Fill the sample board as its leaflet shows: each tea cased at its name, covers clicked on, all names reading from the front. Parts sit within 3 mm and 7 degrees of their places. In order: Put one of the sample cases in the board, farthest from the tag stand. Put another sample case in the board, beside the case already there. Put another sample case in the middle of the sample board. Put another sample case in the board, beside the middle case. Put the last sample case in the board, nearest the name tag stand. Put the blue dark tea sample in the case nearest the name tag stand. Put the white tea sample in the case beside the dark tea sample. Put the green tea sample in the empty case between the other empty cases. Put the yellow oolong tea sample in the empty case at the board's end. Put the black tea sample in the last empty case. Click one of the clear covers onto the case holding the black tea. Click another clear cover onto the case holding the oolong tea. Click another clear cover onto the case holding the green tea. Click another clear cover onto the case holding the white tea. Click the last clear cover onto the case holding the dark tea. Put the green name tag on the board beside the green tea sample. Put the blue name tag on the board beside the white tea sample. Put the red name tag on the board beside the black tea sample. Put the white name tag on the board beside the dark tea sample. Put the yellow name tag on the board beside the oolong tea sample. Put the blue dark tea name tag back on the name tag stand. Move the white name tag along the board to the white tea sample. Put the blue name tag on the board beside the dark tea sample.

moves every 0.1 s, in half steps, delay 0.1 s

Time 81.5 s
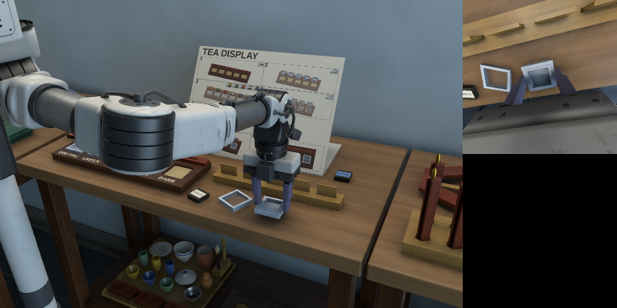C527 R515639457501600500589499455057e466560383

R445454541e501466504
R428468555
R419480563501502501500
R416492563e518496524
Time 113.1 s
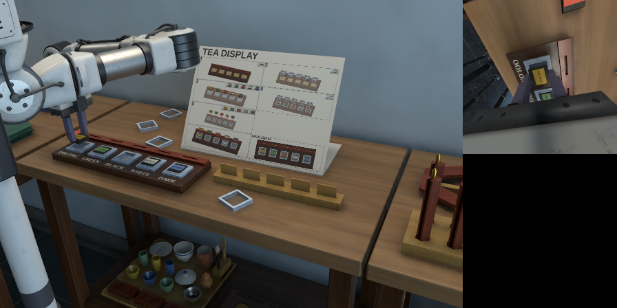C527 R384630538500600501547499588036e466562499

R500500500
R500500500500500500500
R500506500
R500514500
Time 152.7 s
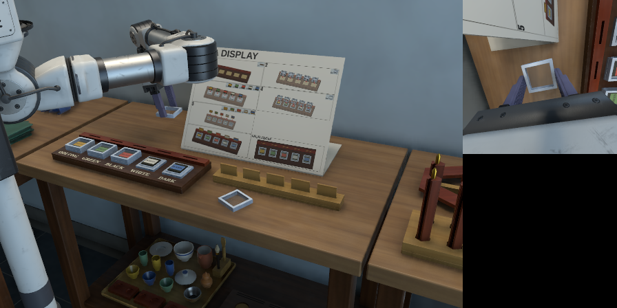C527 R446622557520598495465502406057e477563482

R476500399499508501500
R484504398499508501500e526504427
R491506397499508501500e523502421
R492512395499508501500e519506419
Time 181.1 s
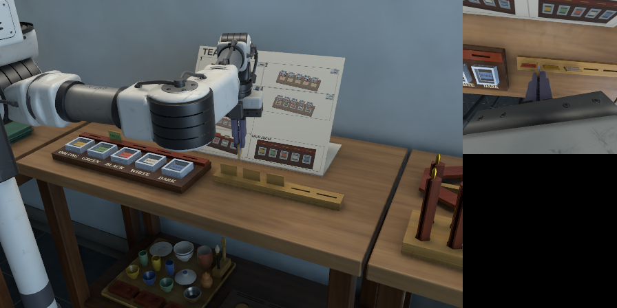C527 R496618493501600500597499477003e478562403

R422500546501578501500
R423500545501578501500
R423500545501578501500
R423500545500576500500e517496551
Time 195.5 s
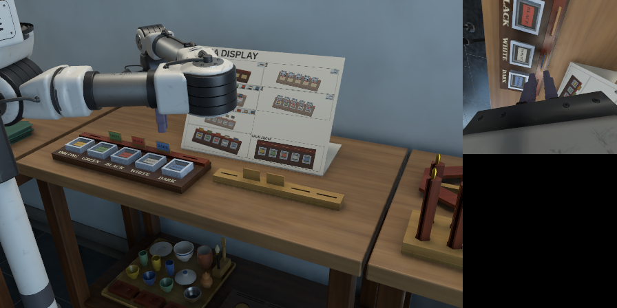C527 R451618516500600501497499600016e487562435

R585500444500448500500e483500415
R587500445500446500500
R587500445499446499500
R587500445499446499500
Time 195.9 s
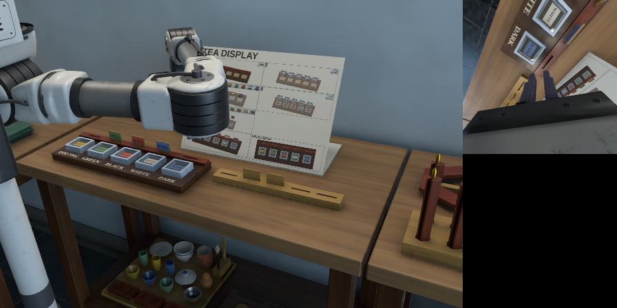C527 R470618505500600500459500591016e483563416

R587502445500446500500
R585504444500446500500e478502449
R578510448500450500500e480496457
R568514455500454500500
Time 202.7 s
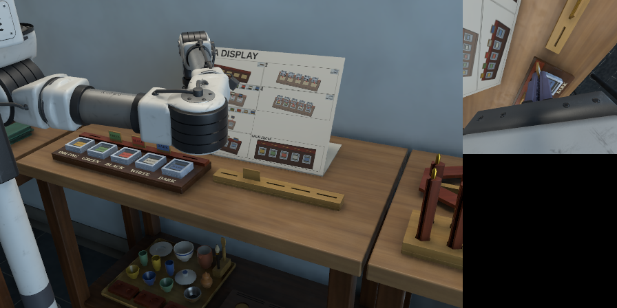C527 R474620506501600500513500401003e483569415

R462520524500570500500e507510530
R470522518501564501500e503516523
R483520511501550501500e501516510
R493514504500536500500
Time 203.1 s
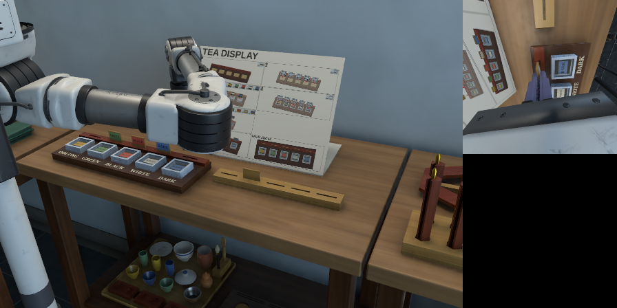C527 R466624511500600500464501407003e484572421

R499508499500520500500
hold
R500500500
hold
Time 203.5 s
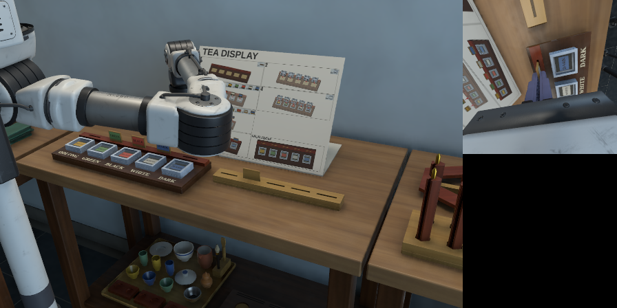C527 R466626511500600501452501412003e484574422

hold
hold
R501508499
R501518499
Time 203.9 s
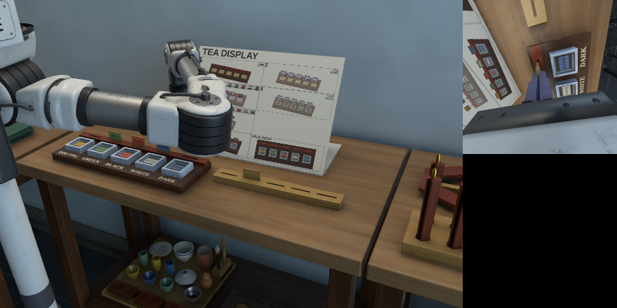C527 R466626511500600501453501412003e484574422

R500522500
R500518500
R500516500
R500514500
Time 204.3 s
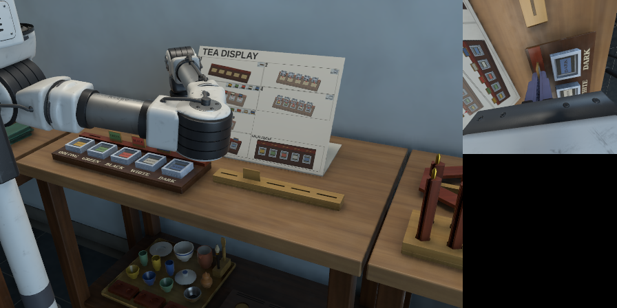C527 R466630511500600500453501412003e484576421

R500510500
hold
R500502500
hold
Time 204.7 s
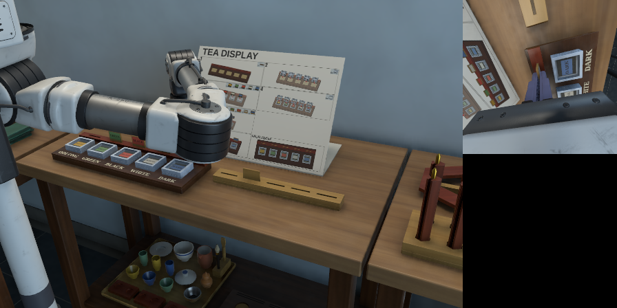C527 R466631511501600501453501412003e483577421

R500502500500500500513
hold
hold
hold
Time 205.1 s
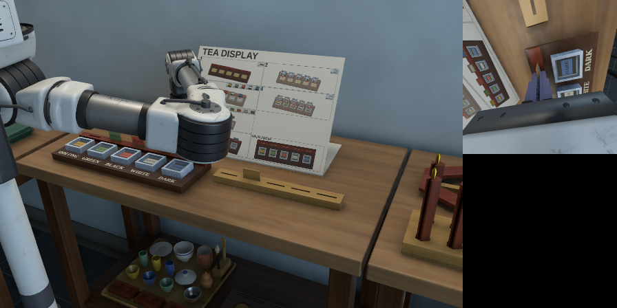C527 R466631511501600501453501412004e483577421

hold
hold
R500494500
R500466500
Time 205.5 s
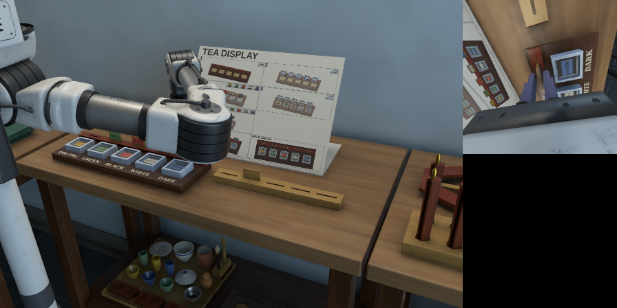C527 R466632511500600501453501412016e483577421

R504440499e504468501
R524440485e500464483
R548458469e493476465
R570476457500498500500e486488446
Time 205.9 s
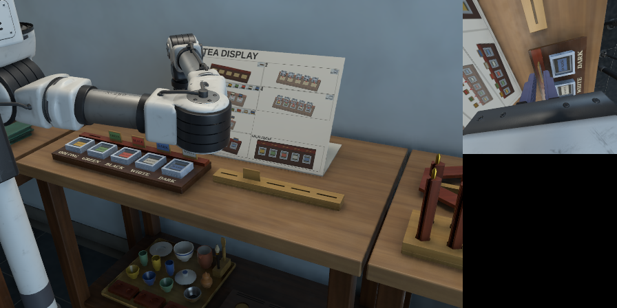C527 R469621509501600501453501412016e484572420

R581488448e482492442
R585496444e480494443
R587502445e482496453
R587508445499498499500e482500456
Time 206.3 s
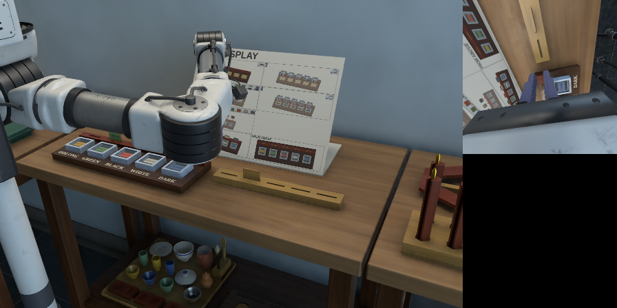C527 R486619498501600501454501411016e480570408

R582516447e483506466
R568528455e486512474
R551538466e490514484
R530536482500500500500e494512491
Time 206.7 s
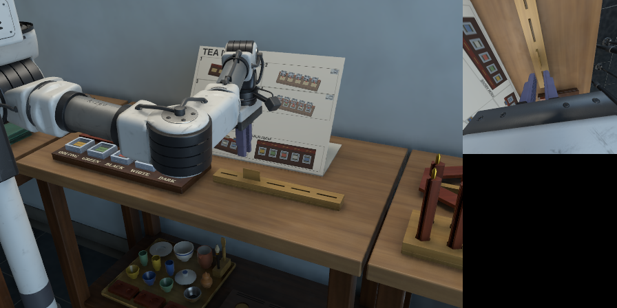C527 R503623488501600500454501411016e477571401

R511524494
R501512499
hold
hold
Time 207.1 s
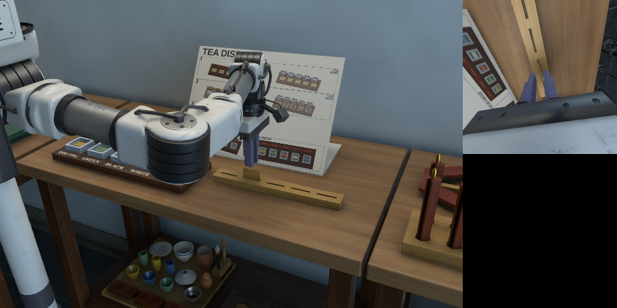C527 R505627486501600500454501411016e476573400

hold
R499518501
R499536501
R500538500
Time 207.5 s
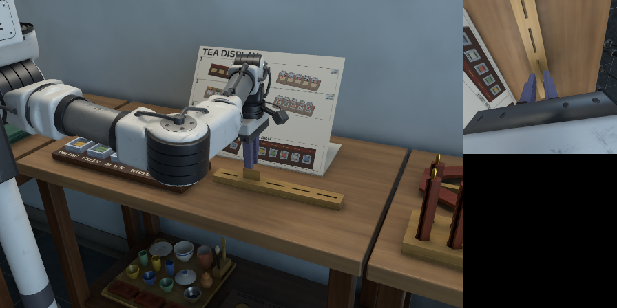C527 R505630486501600500454501411016e476574400

R500530500
R500516500
hold
hold
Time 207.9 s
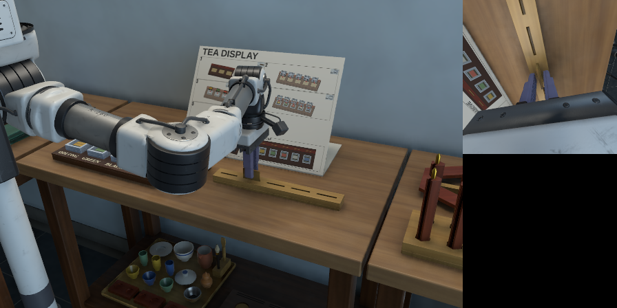C527 R505635486501600500454501411016e475578400

R500500500
R500500500500500500484
hold
hold
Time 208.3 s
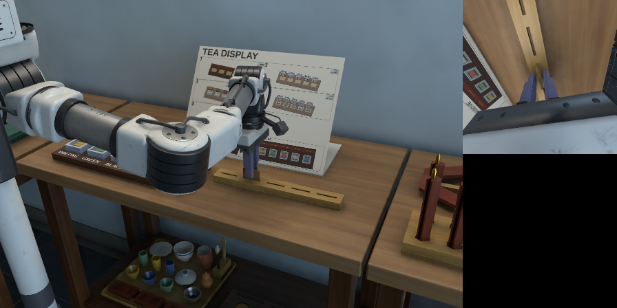C527 R505635486501600500454501411016e475578400

hold
hold
hold
R500498500
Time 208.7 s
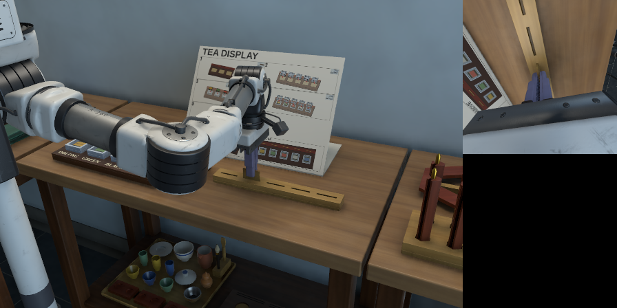C527 R505635486501600500454501411003e475578400

R500484500
R500468500
R500450500e504470499
R497438503500496500500
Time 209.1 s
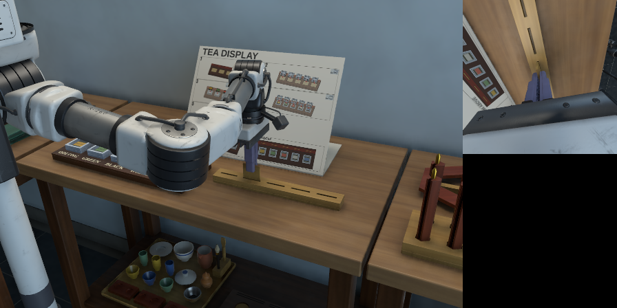C527 R505631486501600500454501411003e475576400

R483432511500474500500
R463434522500452500500
R439448535500438500500
R418466548500432500500e515480530
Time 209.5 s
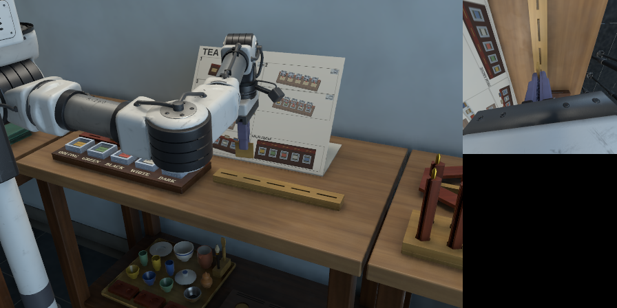C527 R501618488501600501471501404003e477569401

R406482553499430501500e520484543
R404492556499432501500e521494550
R402498557501432501500e520502554
R402500557501430501500e521500561
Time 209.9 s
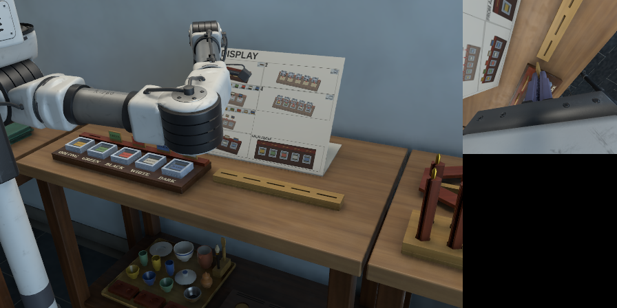C527 R480613501501600500528500404003e481566409

R404502556500430500500e521498572
R404500556499432501500e521500578
R404498556501432501500e515498586
R402500557501432501500e512502595
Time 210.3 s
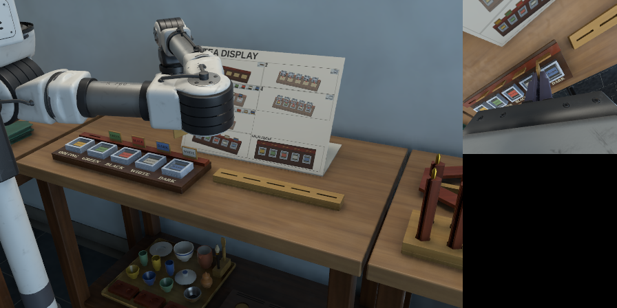C527 R459613513501600500572500430003e485566424

R402500557500432500500e508498602
R404500556500432500500e501498606
R404500556500430500500e494494610
R402502555500430500500e488500610
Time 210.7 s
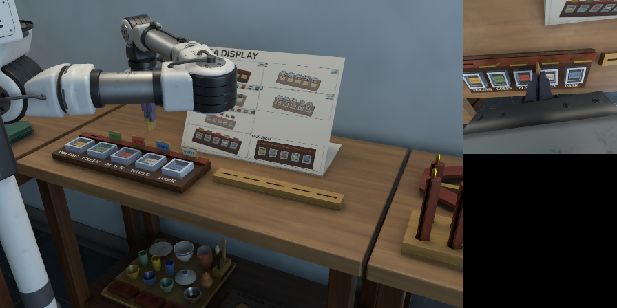C527 R438613525501600501597500475003e487565445

R404500556501432501500e477496613
R402498557501432501500
R402502557500432500500
R404506556500432500500
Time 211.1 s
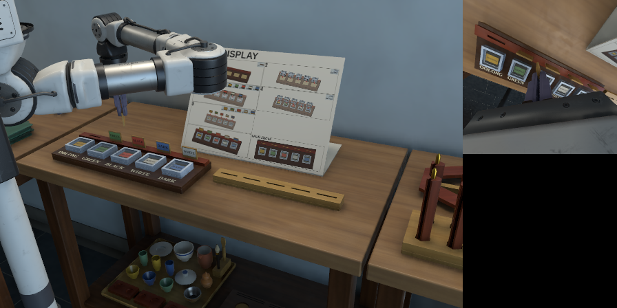C527 R416613536500600501597499526003e482564470

R405516555501432501500e447506600
R411526552501432501500e446506590
R426542542501436501500e453514569
R448550529500444500500
